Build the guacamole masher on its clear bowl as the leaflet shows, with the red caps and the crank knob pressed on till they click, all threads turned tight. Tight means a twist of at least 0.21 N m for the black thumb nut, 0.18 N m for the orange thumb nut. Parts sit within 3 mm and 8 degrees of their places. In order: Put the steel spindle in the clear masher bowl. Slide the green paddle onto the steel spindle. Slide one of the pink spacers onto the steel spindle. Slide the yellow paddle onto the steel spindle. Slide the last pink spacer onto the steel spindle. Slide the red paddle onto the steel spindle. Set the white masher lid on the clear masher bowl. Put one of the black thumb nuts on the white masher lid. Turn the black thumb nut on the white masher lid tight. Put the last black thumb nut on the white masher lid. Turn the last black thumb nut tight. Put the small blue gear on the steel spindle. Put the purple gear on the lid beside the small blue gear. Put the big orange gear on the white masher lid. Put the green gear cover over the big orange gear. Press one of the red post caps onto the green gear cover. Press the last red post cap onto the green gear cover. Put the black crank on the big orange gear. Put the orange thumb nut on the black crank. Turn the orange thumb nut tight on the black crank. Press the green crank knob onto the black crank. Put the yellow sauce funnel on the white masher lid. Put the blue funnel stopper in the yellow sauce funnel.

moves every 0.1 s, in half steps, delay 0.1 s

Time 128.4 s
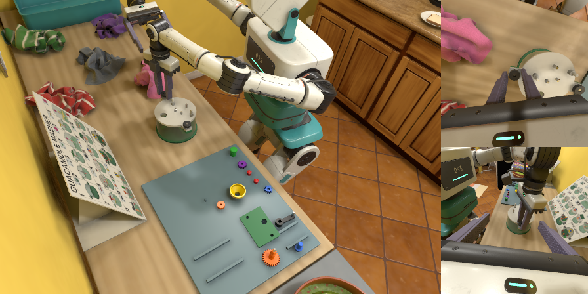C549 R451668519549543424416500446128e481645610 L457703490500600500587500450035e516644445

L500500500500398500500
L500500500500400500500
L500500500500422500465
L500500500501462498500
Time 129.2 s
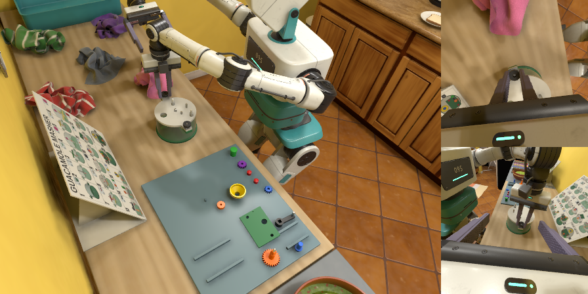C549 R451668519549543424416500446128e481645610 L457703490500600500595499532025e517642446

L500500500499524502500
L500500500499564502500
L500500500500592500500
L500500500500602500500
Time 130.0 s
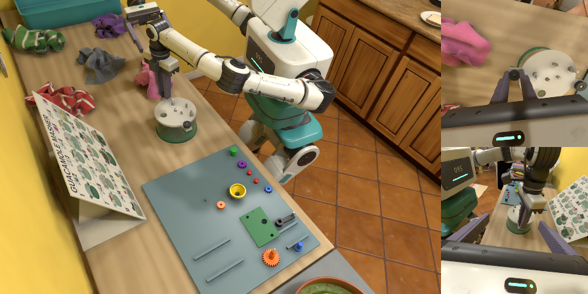C549 R451668519549543424416500446128e481645610 L456703490500600500571500430025e516645445

L500500500502602501500
L501500498500602500500
L501500498500602500500
L501500498500602500500
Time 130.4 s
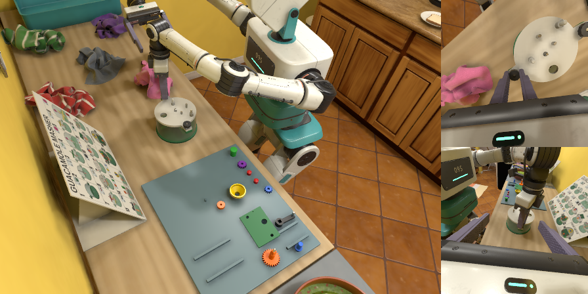C549 R451668519549543424416500446128e481645610 L456703490500600500501500400025e515646445

L501500498500602500500
L501500498500602500500
L501500498500602500500
L501500498500602500500
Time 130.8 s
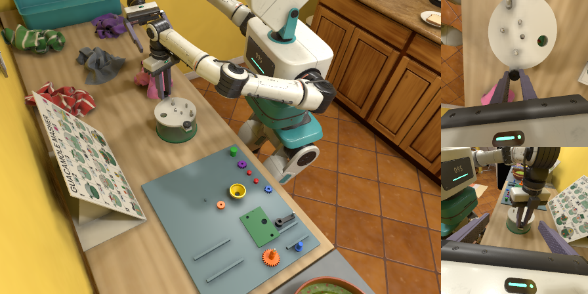C549 R451668519549543424416500446128e481645610 L456703490500600500431500428025e515648445

L501500498500602500500
L501500498500602500500
L501500498500602500500
L501500498500602500500
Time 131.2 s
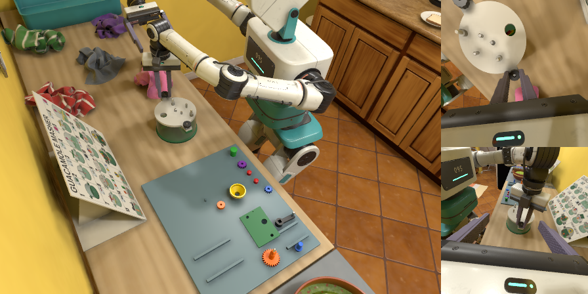C549 R451668519549543424416500446128e481645610 L457703490500600500400500497025e515649444

L501500498500602500500
L499500497500602500500
L499500497500602500500
L499500497500602500500
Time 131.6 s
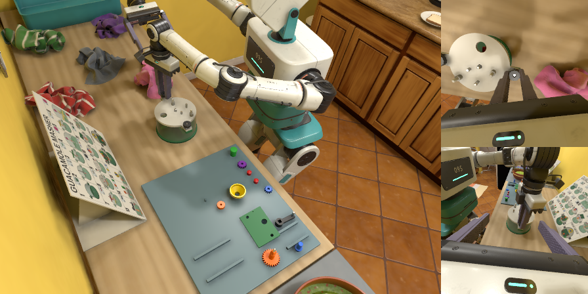C549 R451668519549543424416500446128e481645610 L457703490500600500427500569025e515650444

L499500497500602500500
L498500499500602500500
L498500499500602500500
L498500499500602500500
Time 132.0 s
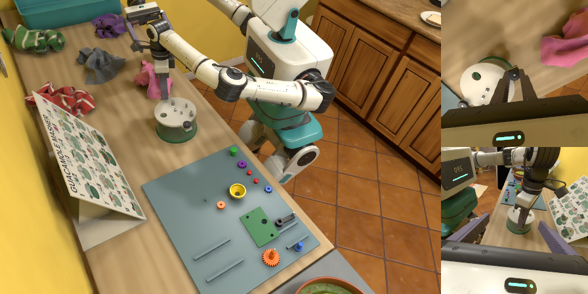C549 R451668519549543424416500446128e481645610 L457703490500600500496500600025e514651444

L500500500500580500500
L500500500500538500500
hold
hold
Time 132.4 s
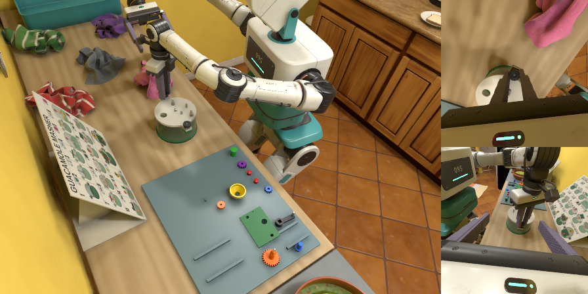C549 R451668519549543424416500446128e481645610 L457703490500600500541500591025e514651444

L500500500500500500511
hold
hold
hold
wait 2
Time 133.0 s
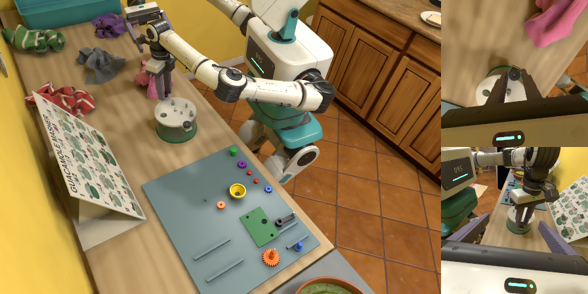C549 R451668519549543424416500446128e481645610 L457703490500600500541500591036e514651444

L500500500500492500500
L500500500500456500500
L500500500500418500500
L500500500500402500500
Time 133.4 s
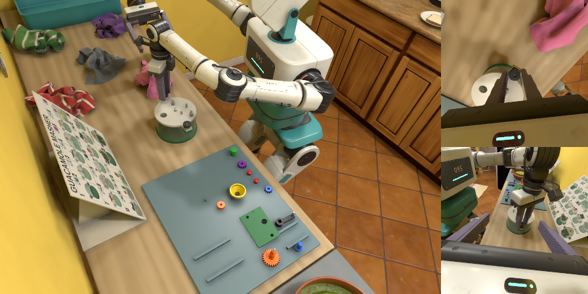C549 R451668519549543424416500446128e481645610 L457703490500600500519500598036e514651444

L500500500500398500500
L500500500500398500500
L500500500500398500500
L500500500500398500500
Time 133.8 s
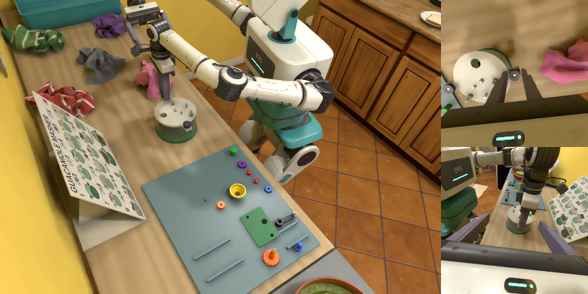C549 R451668519549543424416500446128e481645610 L457703490500600500445500584036e514650444

L500500500500398500500
L500500500500398500500
L500500500500396500500
L500500500502396501500
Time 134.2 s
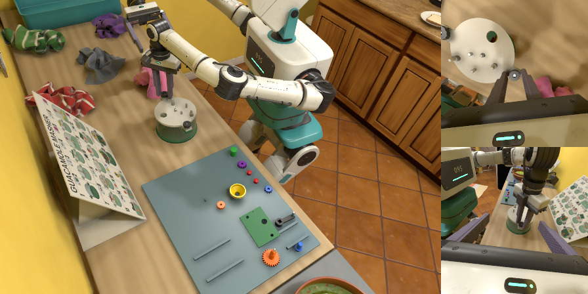C549 R451668519549543424416500446128e481645610 L457703490500600499402500521036e515650444

L500500500502398501500
L500500500500398500500
L500500500500398500500
L500500500500398500500
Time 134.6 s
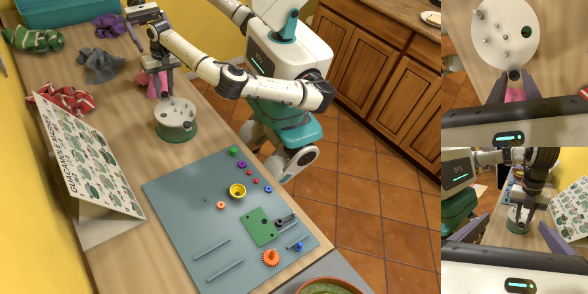C549 R451668519549543424416500446128e481645610 L457703490500600500416500445036e515649444

L501500498500398500500
L500500500500398500500
L500500500500398500500
L500500500500398500500
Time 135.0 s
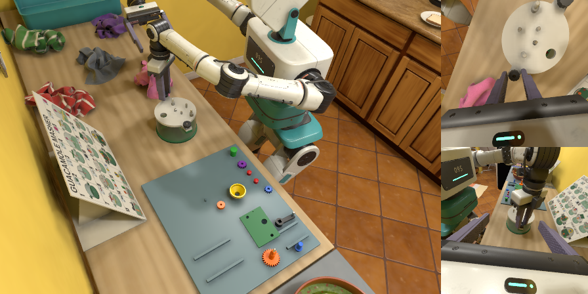C549 R451668519549543424416500446128e481645610 L457703490500600500479500402036e515648444

L500500500500396500500
L500500500500396500500
L500500500500398500500
L500500500500398500500
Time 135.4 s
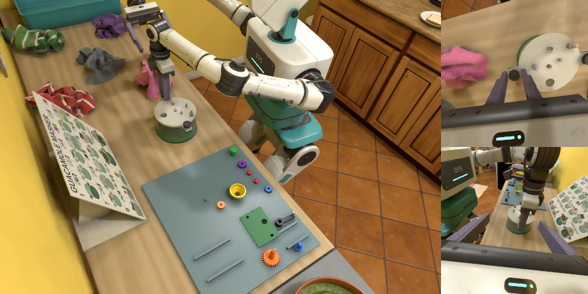C549 R451668519549543424416500446128e481645610 L457703490500600500555500416036e515646445

L500500500500398500500
L500500500500398500500
L500500500500398500500e505482503
L500500500500398500500
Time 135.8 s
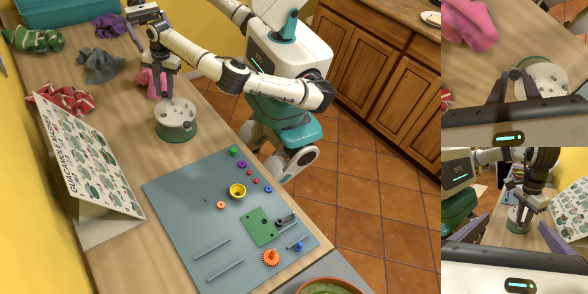C549 R451668519549543424416500446128e481645610 L457703490500600500598500479036e516645445

L500498500500404500500
L502500501500440500500
L500500500
hold
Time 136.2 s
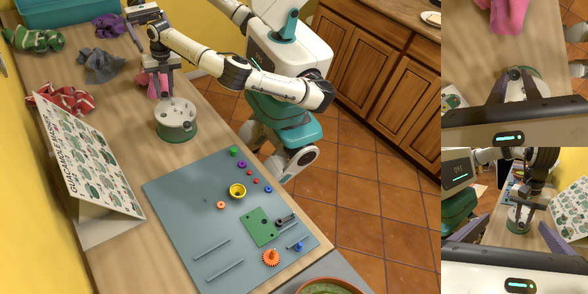C549 R451668519549543424416500446128e481645610 L457703490500600500594500534036e517642445

L500500500500500500464
hold
hold
hold
hold
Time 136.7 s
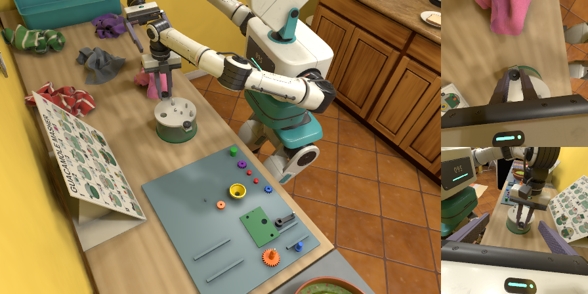C549 R451668519549543424416500446128e481645610 L457703490500600500594500534025e517642445

hold
L500500500500508500500
L500500500500544500500
L500500500500584500500
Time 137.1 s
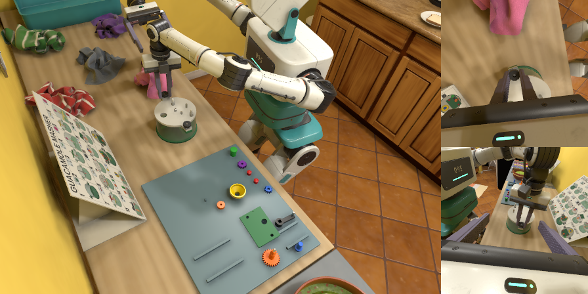C549 R451668519549543424416500446128e481645610 L457703490500600500596500527025e517642445

L500500500500600500500
L500500500500602500500
L500500500500602500500
L500500500500604500500
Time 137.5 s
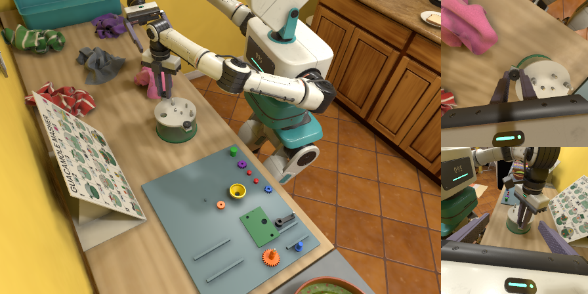C549 R451668519549543424416500446128e481645610 L456703490500600500589500455025e516644445

L500500500500604500500
L500500500500602500500
L502500501500602500500
L503500499500604500500
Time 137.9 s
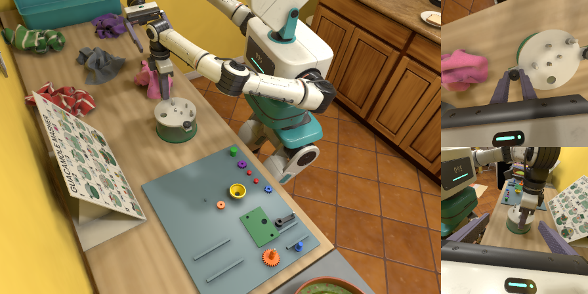C549 R451668519549543424416500446128e481645610 L456703490500600500531500405025e516646445

L501500498500604500500
L501500498500604500500
L501500498500604500500
L501500498500602500500
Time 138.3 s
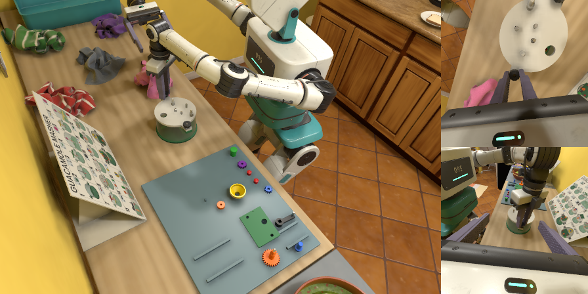C549 R451668519549543424416500446128e481645610 L456703490500600500454500411025e515647444

L501500498500602500500
L501500498500604500500
L501500498500604500500
L501500498500602500500
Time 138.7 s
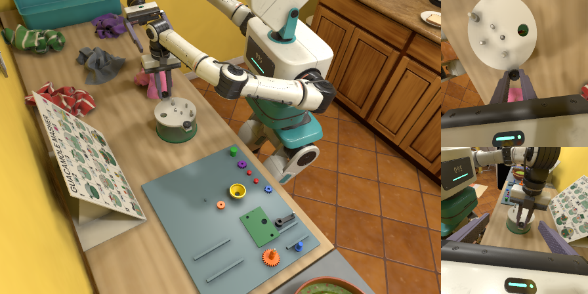C549 R451668519549543424416500446128e481645610 L456703490500600500405500470025e515649444

L501500498500602500500
L499500497500604500500
L499500497500604500500
L499500497502602501500
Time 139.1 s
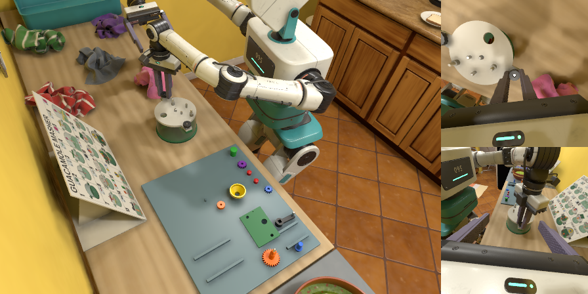C549 R451668519549543424416500446128e481645610 L457703490500600500412500547025e515650445

L499500497502602501500
L499500497500602500500
L498500499502604501500
L498500499502604501500
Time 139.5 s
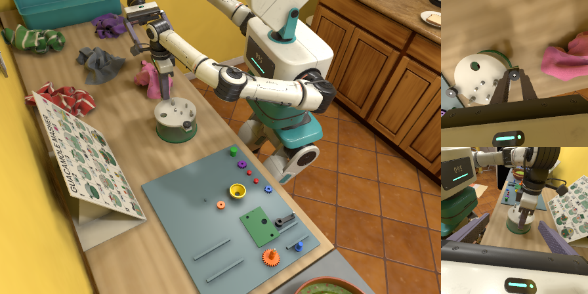C549 R451668519549543424416500446128e481645610 L457703490500600500470500595025e514651444

L498500499502602501500
L498500499502596501500
L498500499502560501500
hold
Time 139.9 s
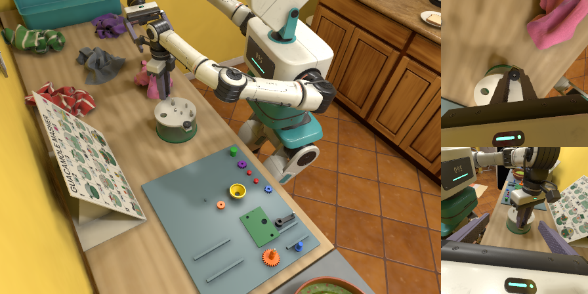C549 R451668519549543424416500446128e481645610 L457703490500600500541500591025e514651444

L500500500500502500500
hold
L500500500500500500510
hold
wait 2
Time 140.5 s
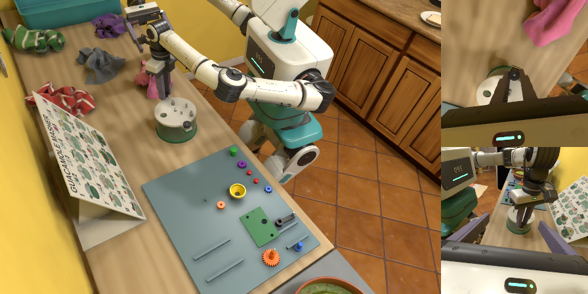C549 R451668519549543424416500446128e481645610 L457703490500600500544500590031e514651444

L500500500500492500500
L500500500500456500500
L500500500500418500500
L500500500500402500500
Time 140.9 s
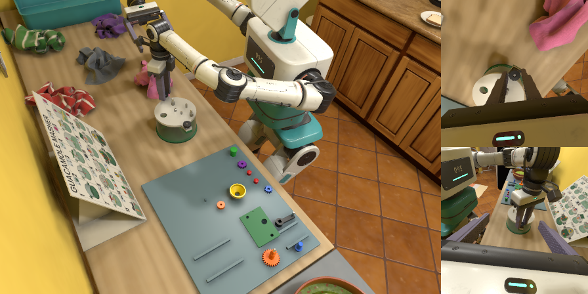C549 R451668519549543424416500446128e481645610 L457703490500600500522500598035e514651444

L500500500500398500500
L500500500500398500500
L500500500500398500500
L500500500500398500500
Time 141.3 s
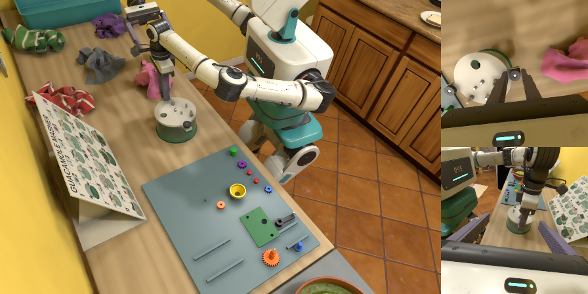C549 R451668519549543424416500446128e481645610 L457703490500600500448500585035e514651444

L500500500500398500500
L500500500500398500500
L500500500502396501500
L500500500502396501500
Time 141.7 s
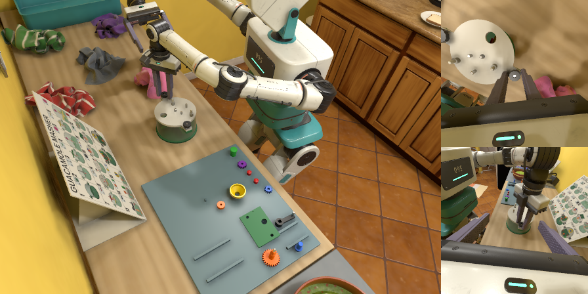C549 R451668519549543424416500446128e481645610 L457703490500600500403500524035e515650444

L500500500500398500500
L499500502500398500500
L499500502500398500500
L500500500500398500500
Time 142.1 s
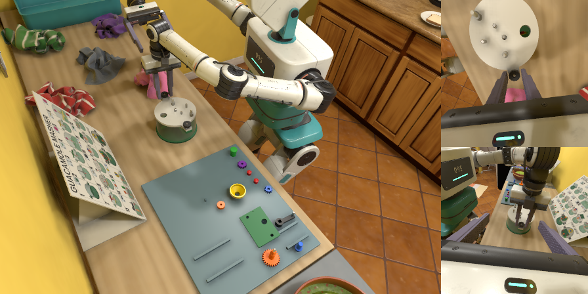C549 R451668519549543424416500446128e481645610 L456703490500600500415500448035e515649444

L500500500500398500500
L500500500500398500500
L500500500500398500500
L500500500500398500500
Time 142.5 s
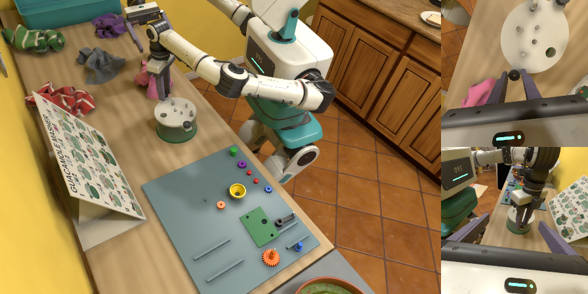C549 R451668519549543424416500446128e481645610 L456703490500600500476500403035e515648444

L500500500500398500500
L500500500500396500500
L500500500500396500500
L501500498500398500500
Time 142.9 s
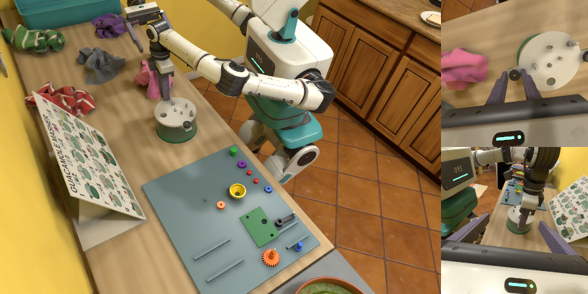C549 R451668519549543424416500446128e481645610 L456703490500600500552500415035e515646445

L500500500500398500500
L500500500500398500500
L500500500500398500500
L502500501500398500500
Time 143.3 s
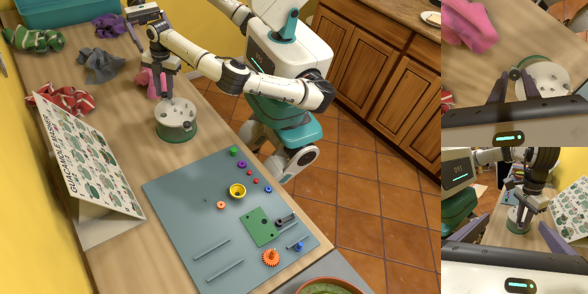C549 R451668519549543424416500446128e481645610 L456703490500600500597500476035e516645445

L500500500500404500500
L500500500500440500500
hold
hold
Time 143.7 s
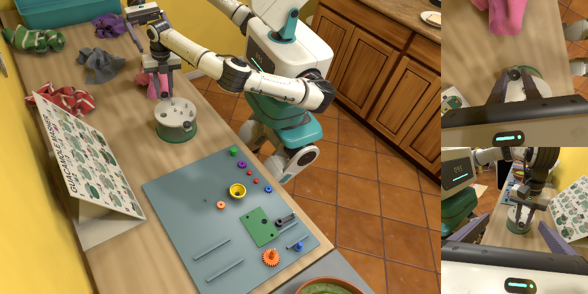C549 R451668519549543424416500446128e481645610 L457703490500600500595500531035e516643445

L500500500500500500465
hold
hold
hold
L500500500501508498500
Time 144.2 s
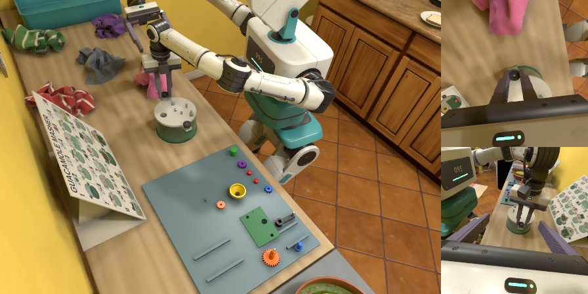C549 R451668519549543424416500446128e481645610 L457703490500600500595500531025e516643445

L500500500501544498500
L500500500500582500500
L500500500500600500500
L500500500500602500500
